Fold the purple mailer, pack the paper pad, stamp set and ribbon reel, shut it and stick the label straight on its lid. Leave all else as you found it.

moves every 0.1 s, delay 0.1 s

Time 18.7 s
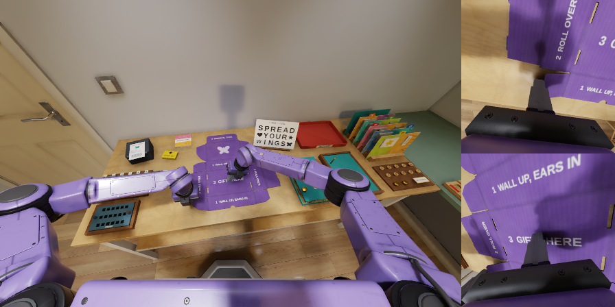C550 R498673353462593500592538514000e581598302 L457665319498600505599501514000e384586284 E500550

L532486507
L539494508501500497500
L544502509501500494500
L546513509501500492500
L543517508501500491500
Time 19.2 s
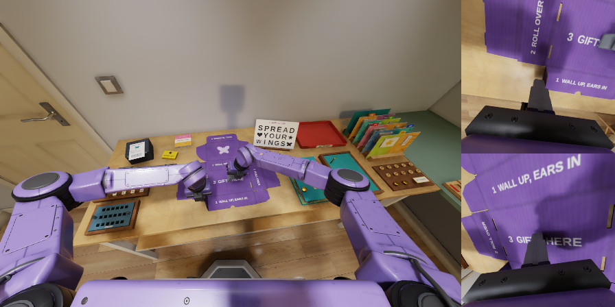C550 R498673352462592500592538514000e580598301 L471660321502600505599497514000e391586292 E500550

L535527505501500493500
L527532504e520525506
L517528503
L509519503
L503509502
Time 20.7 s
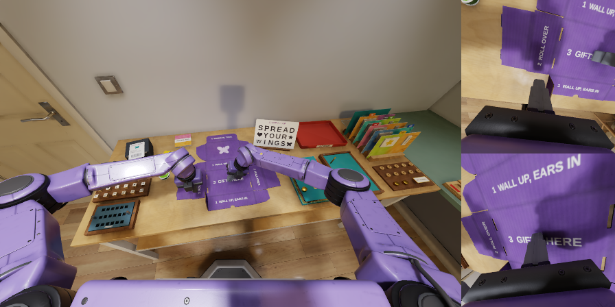C550 R498673353462592500592538513000e581598302 L460652330503600506599496514000e386582288 E500550

L472505564499500502500e514503513
L474505565500500502500e518503516
L475508565500500502500e523505519
L475515563
L478522558500500501500
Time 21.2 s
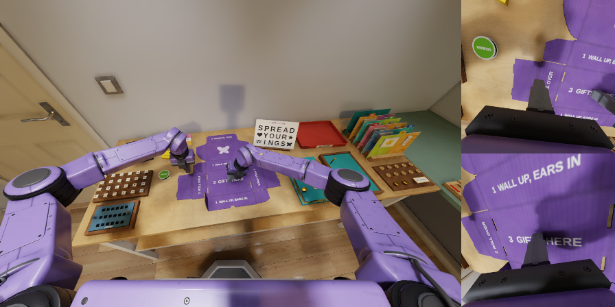C550 R498673352462592500592538513000e581598301 L448655357500600505599499514000e392582293 E500550

L484520540
L493512521501500501500
hold
hold
hold
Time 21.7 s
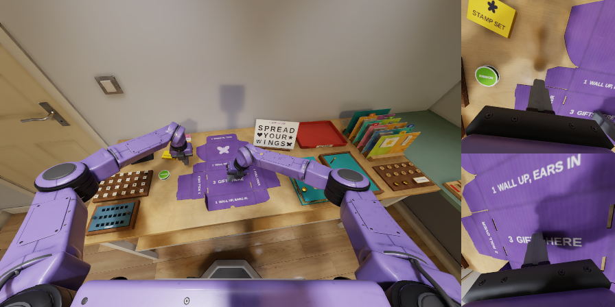C550 R498673352462592500592538513000e581598301 L443660369499600505599500514000e400585298 E500550

L500501501
hold
L500501501
L500502502
hold
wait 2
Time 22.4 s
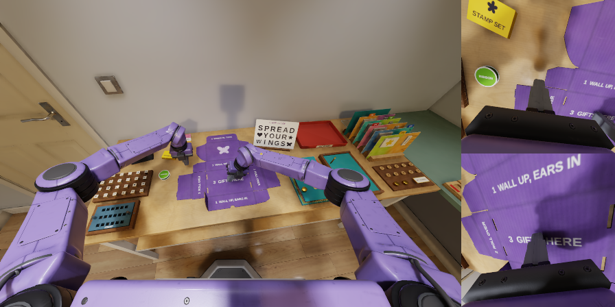C550 R498673352462592500592538513000e581598301 L443660370499600506599500514000e400585298 E500550

L501520501
L503538501
L504545501
L506534502
L508518502
L511507502
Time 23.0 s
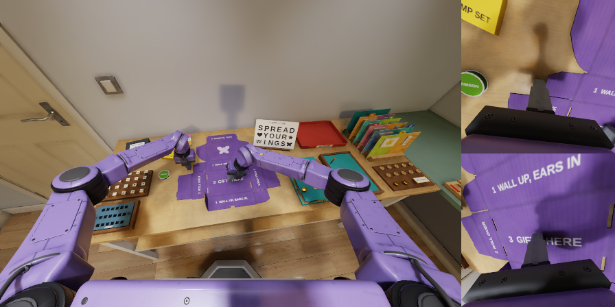C550 R498673352462592500592538513000e581598301 L444671370499600505599500514000e404591299 E500550

L509496502
L506488502
L508480502
L511474503
L517472503
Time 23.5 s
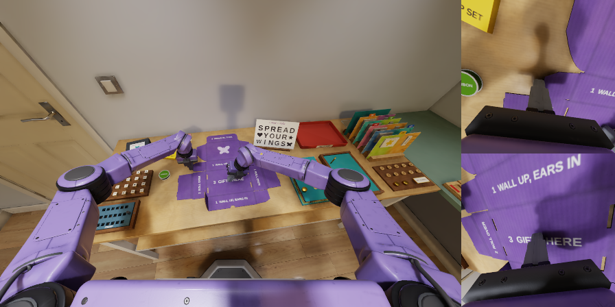C550 R498673352462593500592538513000e581598301 L447671370499600505599501514000e405590300 E500550

L522473504
L527480505
L532488505
L539495506500500497500
L543500508500500495500
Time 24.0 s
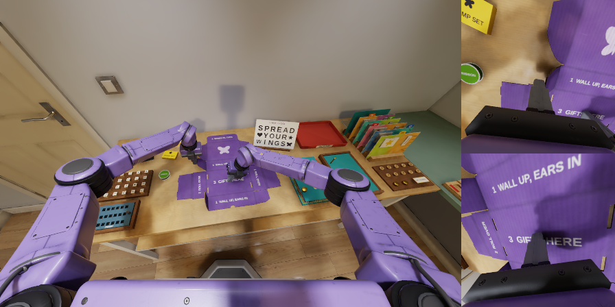C550 R498673353462593500592537513000e581598302 L456660372499600506599500514000e409585303 E500550

L544507508501500492500
L542517508501500491500
L535528507
L527533505501500496500
L516529503
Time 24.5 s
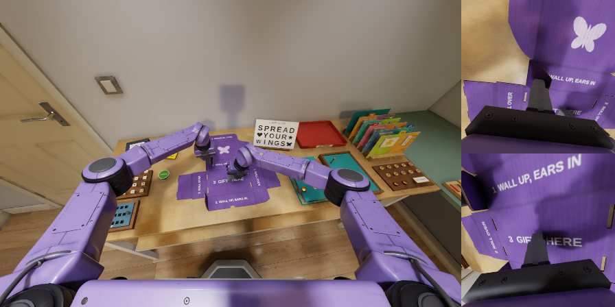C550 R498673352462592500592538513000e581598302 L473664374508599506599491514000e420590306 E500550

L507520502
L502510502
L499502501
L491482500
L481461499e471482498
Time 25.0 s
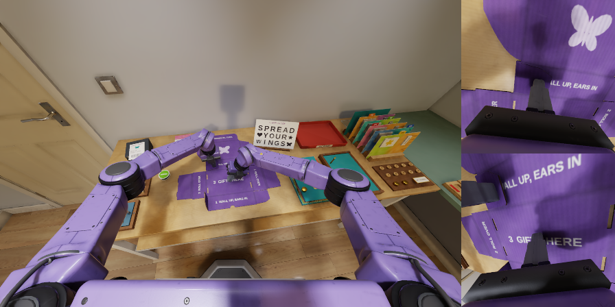C550 R498673353462592500592538513000e581598302 L478672374510599507598489514000e425594306 E500550

L467447497499500502500
L458449493499500503500
L453464481498500505500
L451481468498500505500
L449495458498500506500
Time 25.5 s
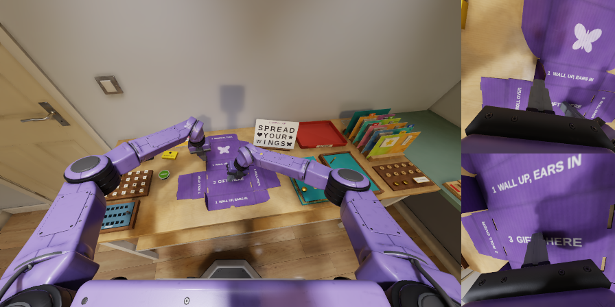C550 R498673352462592500592538513000e581598302 L465654372507600507599492514000e410584304 E500550

L447501454498500507500
L447503453498500508500
L447506453498500508500
L449514455498500507500
L454521460498499506500
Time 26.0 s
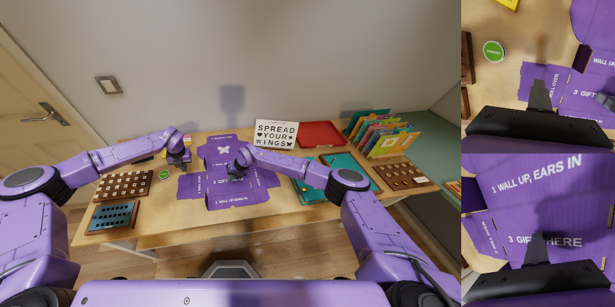C550 R498673352462592500592538513000e581598302 L443653353497600506599503514000e388579290 E500550

L468520472498499505500
hold
hold
hold
hold
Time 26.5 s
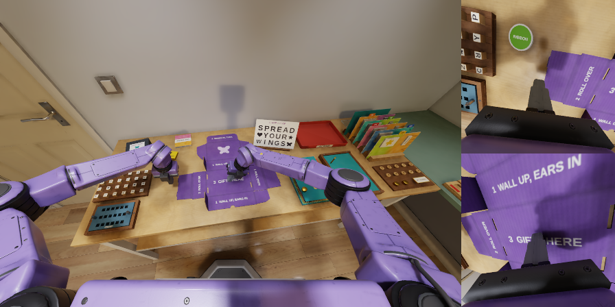C550 R498673352462592500592538513000e581598302 L430659342490599504599509514000e380579282 E500550

L500523502499501503500e506511506
L500543503499501505500
L502549502499501505500
L502536503
L506519502
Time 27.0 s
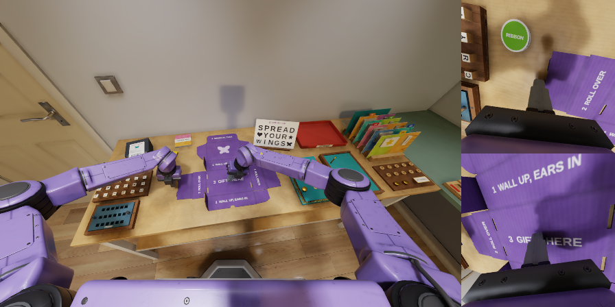C550 R498673353462592500592538513000e581598302 L430667342487599503598513513000e384584285 E500550

L508508502
L508497502
L507490502500500499500
L508483502500500496500
L511478503501500493500
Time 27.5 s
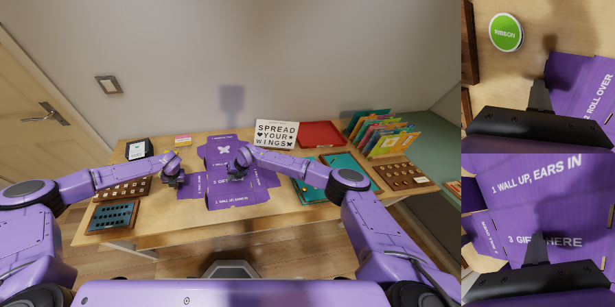C550 R498673352462593500592537513000e581598302 L433672342485599503598515513000e386585287 E500550

L516475503502500488500
L520475504502500484500
L526481505503500478500
L532488506503501474500
L537499506504501468500
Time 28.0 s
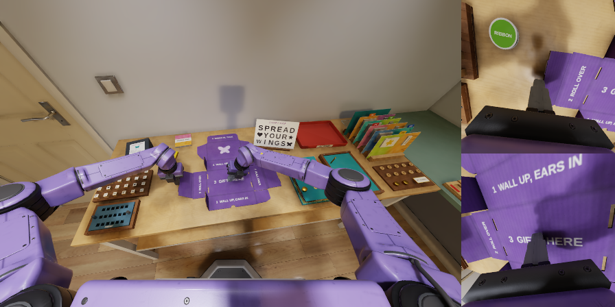C550 R499673353462593500592537513000e581598302 L437662343501600506599498514000e382583283 E500550

L535509507504500468500
L520521505502499482500
L507529503500499500500
L504515502499500511500e512506514
L511492503499500512500e512498516
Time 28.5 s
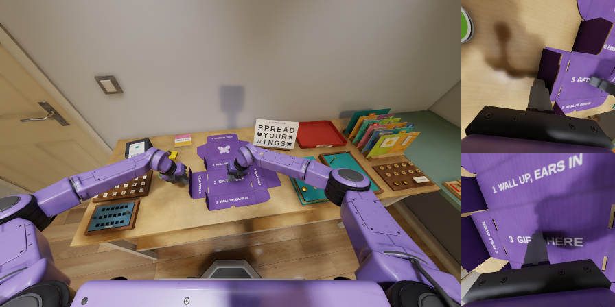C550 R498673353462593500592537513000e581598302 L448666345532594509594467513000e380588279 E500550

L521473504499500511500
L529467505499500511500
L538472506498500512500
L545479507498500511500
L546489507499500508500
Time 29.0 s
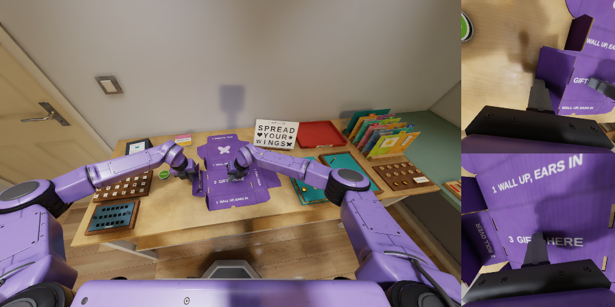C550 R498673353462593500592537513000e581598302 L456659346515599508598484513000e387585288 E500550

L541494507
L526488505
L513476503
L501465501
R499504500 L496463501
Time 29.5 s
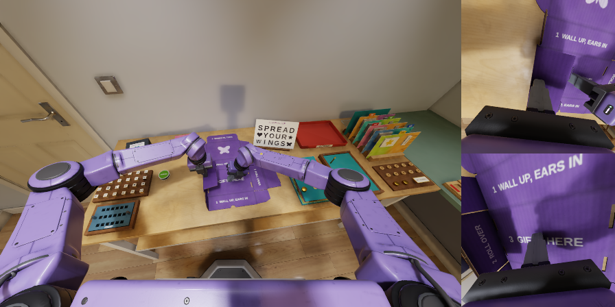C550 R498673352462593500592538513000e580598301 L471652348508599507599492513000e398582298 E500550

R500486500 L495474501
R504468499500501499500 L502488502499500498500
R520461493501501496500 L523502506501500489500
R540469485501501492500 L546510509502500480500
R555482479501500489500e542479487 L559520509503500476500
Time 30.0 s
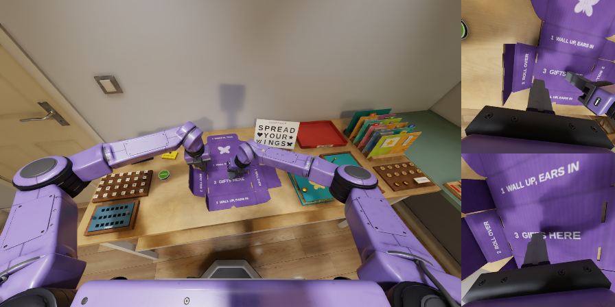C550 R499667351463593500592537513000e585593301 L471642347509599506599490513000e397578297 E500550

R560488478501500488500 L558529510503500479500
R562493478501500487500 L547542508502500487500
R562495477501499487500 L536549507
R563498477501499487500 L522538503
R563501476501500487500 L511521501501500499500
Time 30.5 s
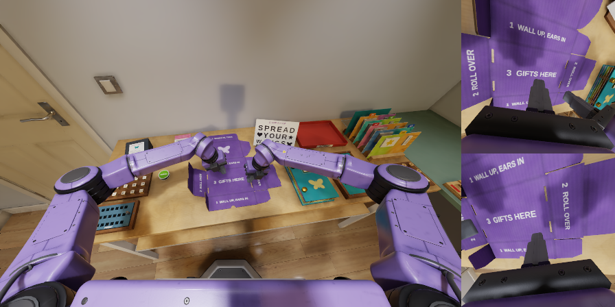C550 R524659342480598503597520513000e602584294 L494655351535593509592464512000e406592299 E500550

R563503476502500486500 Le501507498
R559503477501500487500
R542502484501500491500
R522502492500500495500
hold
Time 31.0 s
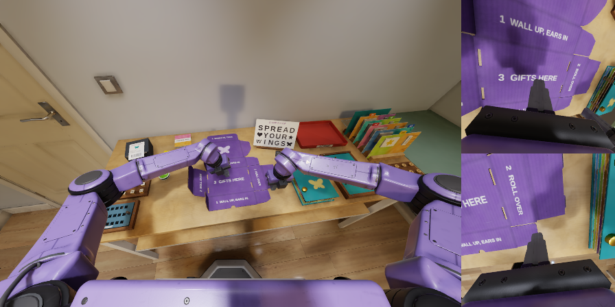C550 R549660333497600506599502513000e616578283 L497661352536593510592463512000e408596300 E500550

hold
R500500500
hold
L500500499
R500511500 L500510499
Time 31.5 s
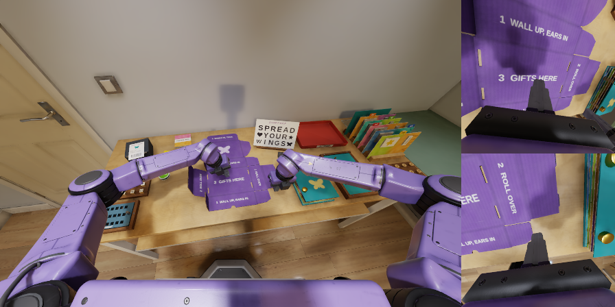C550 R551660332499600505599500514000e616578282 L497661352536593510592463512000e409596299 E500550

R500530501 L501527499
R499542500 L501539500
R497539500 L501539500500499500500
R494525499 L500528500
R490511499e494510504
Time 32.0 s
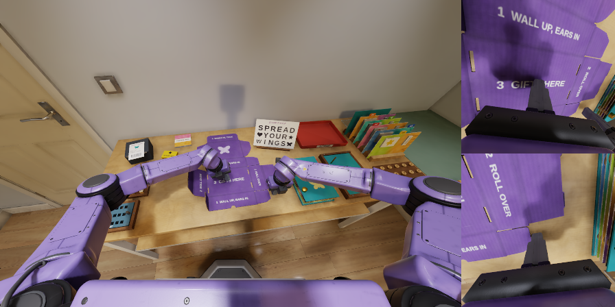C550 R551671332499600505599500513000e614583284 L497671352536593510592463512000e411600298 E500550

R490500498 L499508499
R492492500 L499508499
R492484501
R490476500
R485471500
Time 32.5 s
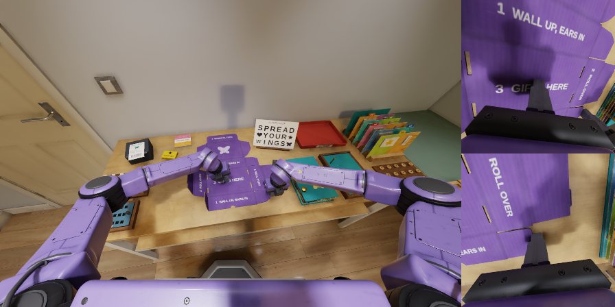C550 R548672332500600505599499513000e612584286 L496673352536593511592463512000e410601299 E500550

R480471499
R475476498
R470483498
R464491497499500502500
R458497496499500504500
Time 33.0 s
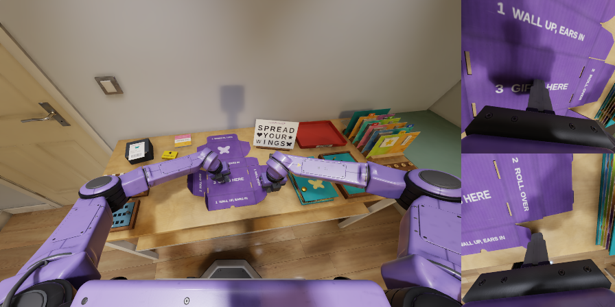C550 R541660331500600506599499513000e610580289 L496673353536593511592463512000e411601299 E500550

R456503495499500507500
R456512494499500509500
R462522495499500508500
R469531496499500506500
R479531498
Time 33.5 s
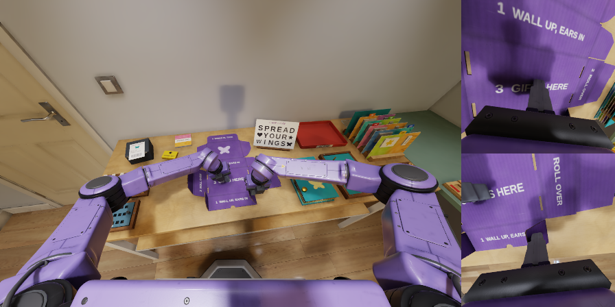C550 R523663329491600504599508513000e602584295 L497673352537592511592462512000e411601299 E500550

R488524499
R495514501
hold
R505491502
R514471503
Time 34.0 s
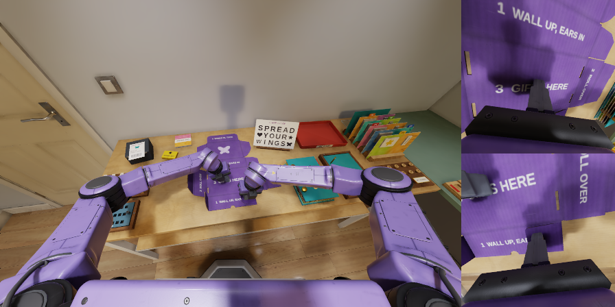C550 R517672328489599504599511513000e597590297 L497673352537592511592462512000e411601299 E500550

R527453506500500499500e526476488
R538446507500500497500
R545456515500500495500
R548472528500500494500
R542489544500500495500
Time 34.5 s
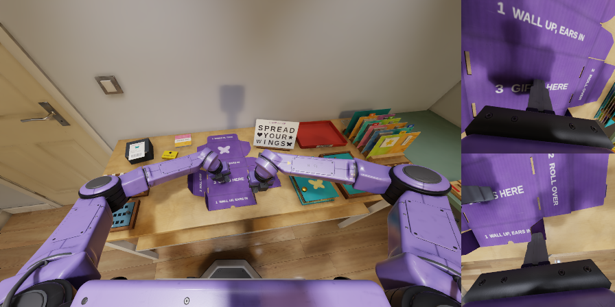C550 R528655330491599505599508513000e607580292 L497673353537592511592462512000e411601299 E500550

R531499557500500496500
R518504564
R510505569500500498500
R507506570500500498500
R506506570501500498500
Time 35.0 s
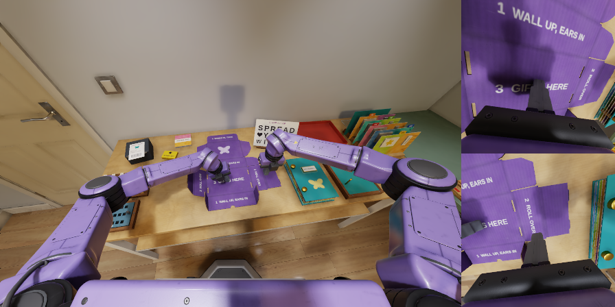C550 R541653352496600504599503514000e603577295 L497673352537592511592462512000e411601299 E500550

R506511568501500498500
R505519566
R504531553501500499500
R501544533
R499549513
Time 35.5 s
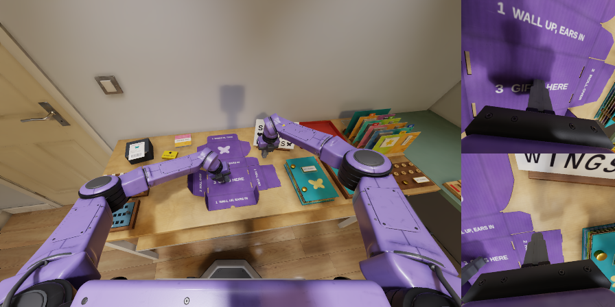C550 R544658380498600504599501513000e581582305 L497673352537592511592462513000e411601299 E500550

R497542503
R494528501
R490514500
R489504500
R492494500
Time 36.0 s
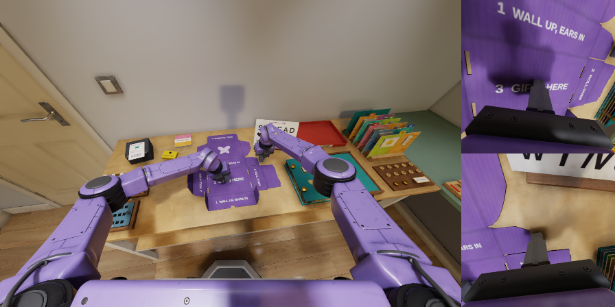C550 R543673383499600505599501514000e570592306 L497673352537592511592462513000e411601299 E500550

R493485500
R490477499
R486474499
R481473498
R476477497
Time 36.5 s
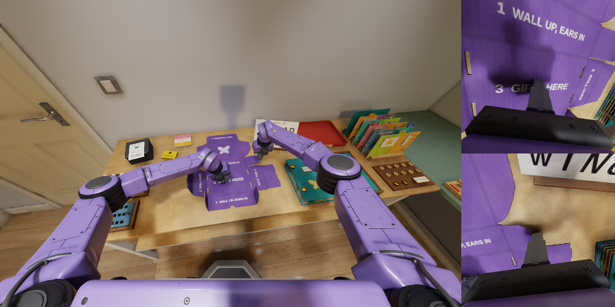C550 R540667383500600506599500513000e572587307 L496673352536593511592463513000e411601299 E500550

R471483496
R465491496
R458498495499500504500
R453507494498500506500
R452520494498500509500
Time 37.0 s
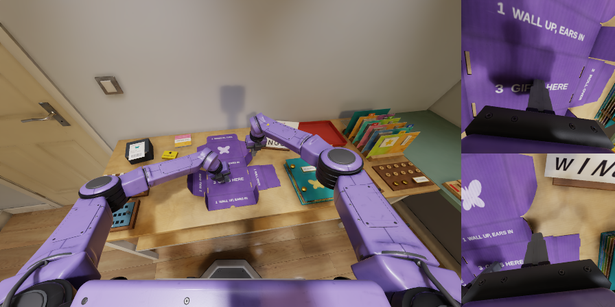C550 R528657382499600506599501513000e569583309 L496673353536593511592463513000e411601300 E500550

R459533495498500508500
R468540496
R477533497
R487525498
R494516500
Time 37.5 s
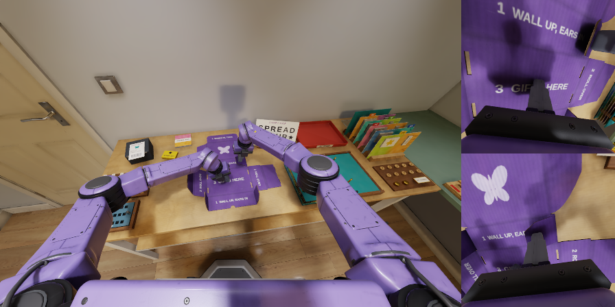C550 R512668379489599504599510513000e557590307 L497673352537592511592462513000e411601299 E500550

hold
R504494502
R513473504
R525454506500500499500
R537447507500500498500
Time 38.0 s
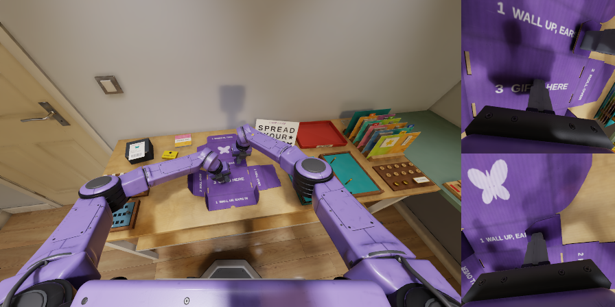C550 R512669379489599504599510513000e557591307 L497673352537592511592462513000e411601299 E500550

R546455501500500496500e549474500
R553471490500500495500
R558487479500500494500
R562498473500500494500
R564503471500500493500
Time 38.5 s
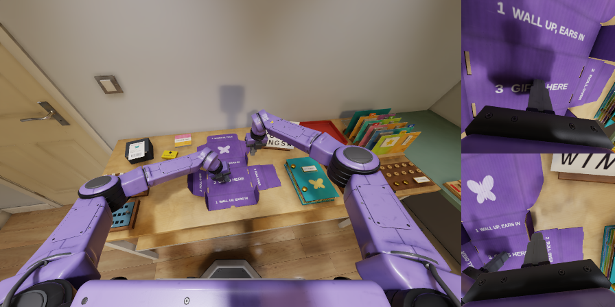C550 R531651377495600505599505513000e580580306 L497672352537592511592462513000e411601299 E500550

R565504470500500493500
R563509471500500493500
R561518473500500493500
R550523478500500494500
R531517487
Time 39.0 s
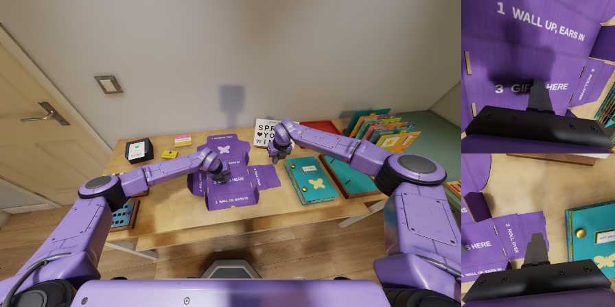C550 R557654364504600507599495513000e603576296 L497672352537592511592462513000e411601299 E500550

hold
hold
hold
hold
hold
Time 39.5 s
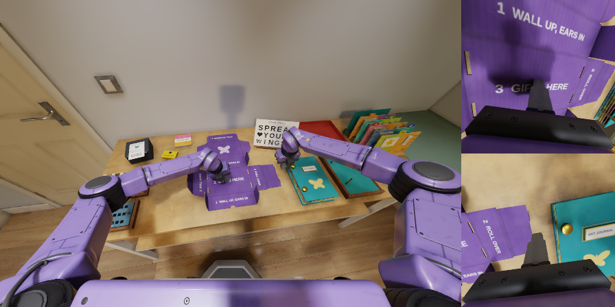C550 R565658360508599507599491513000e607577292 L497672352537592511592462513000e411601299 E500550

hold
R500502503
hold
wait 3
R500523501500500497500
R500543500500500495500
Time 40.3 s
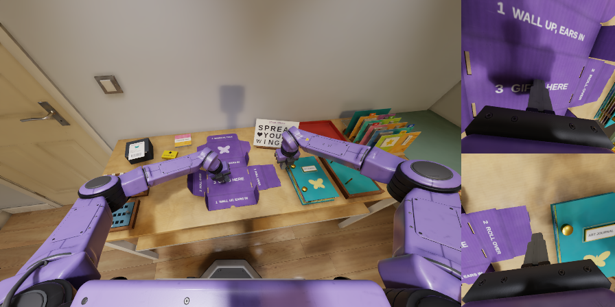C550 R565658361508599507599491513000e607577292 L497672352537592511592462513000e411601299 E500550

R499550500500500495500
R498537501
R494519501
R492507499
R492497500
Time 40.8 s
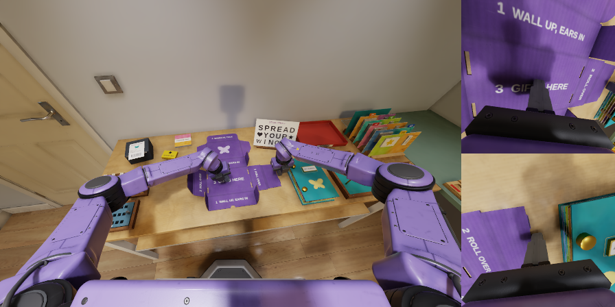C550 R564673360513599507598486513000e602583295 L497672352537592511592462513000e411601299 E500550

R493490500
R492483500499500503500
R489478499499500507500
R483476498498500512500
R478476498498500516500
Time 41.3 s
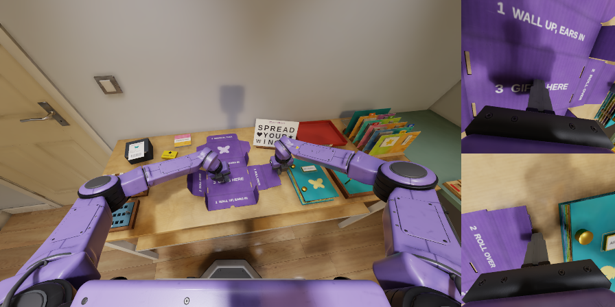C550 R562668360511599507598488513000e602581295 L496673352536593511592463513000e410601299 E500550

R472481497497499521500
R467488496495499527500
R463500495494499532500
R465510496494500533500e506528489
R479522498497500518500e498525496
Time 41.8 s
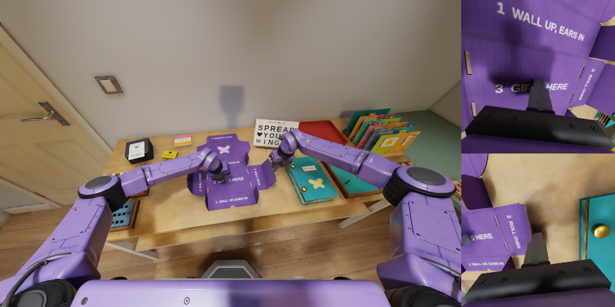C550 R552661359480598502597519513000e608583291 L497672352536593511592462513000e411601299 E500550

R492529500500500500500e491516503
R495516500502500489500
R489493500502500487500
R479474499502500489500
R471467497502500489500
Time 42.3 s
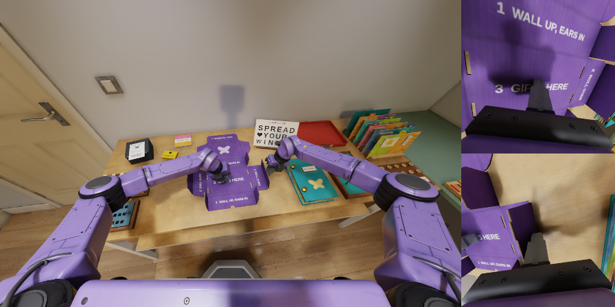C550 R546667358474597502596525513000e605588292 L497673352536593511592462513000e411601299 E500550

R462471496502500489500
R456478495502500489500
R454489495501500492500
R459495495
R473488497
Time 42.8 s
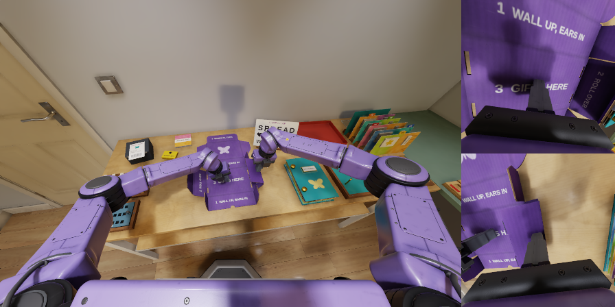C550 R531656356490599504599510514000e597580299 L497673352536593511592462513000e411601299 E500550

R487477499
R499466501
R504463502
R505473502
R502487502
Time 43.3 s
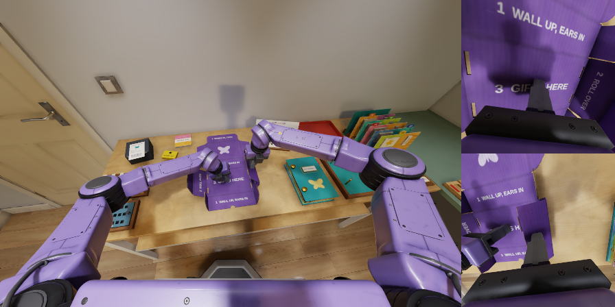C550 R525645355491599504599509514000e594575301 L497673352537592511592462513000e411601299 E500550

hold
hold
hold
R500501501500500500540 L501501500
R500502503500503500540 L501493499
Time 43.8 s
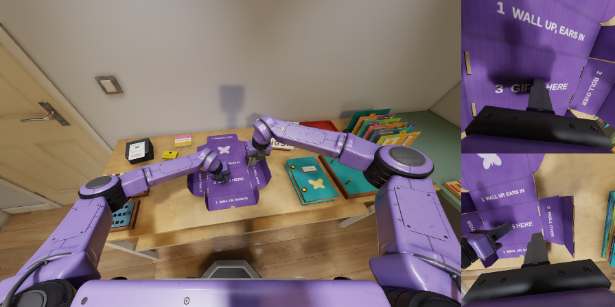C550 R525642355491599504599509514000e595573301 L497673352537592511592462513000e411601299 E500550

R499505513501516500540 L506477494502500502500
R497509523503531500540 L512463486506499504500
R495511529504543500536 L521465473511498508500
R495513531505547500500 L529478461514496511500e512489509
R496513532505548501500 L536492454516496513500e527493513
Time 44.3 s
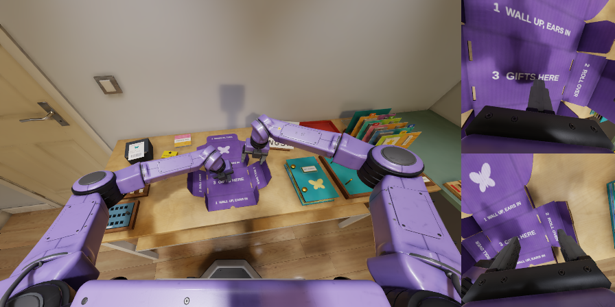C550 R525644361493599509599509485076e591575302 L500663348532593516593466512000e409596300 E500550

R497514533505548501500 L538497453517496513500
R497515532505549501500 L538499453518496513500
R497516531505549500500 L538499452518496513500
R496518528505548500500 L538499451518496513500
R497521525505547500500 L538500453517496512500
